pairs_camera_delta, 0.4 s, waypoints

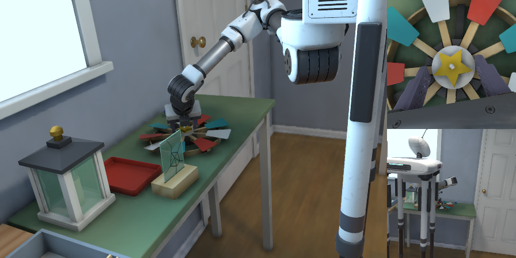R -33 -8 1288, 1 49 87, 99 -15 7, 63. Base. Camera 565, -11 -91 -40

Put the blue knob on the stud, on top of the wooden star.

position x=-2 y=-15 z=-8 rotation rx=-0.4 ry=-0.6 rz=-0.3 | base forward=+0 left=+0 turn_left=+0.0
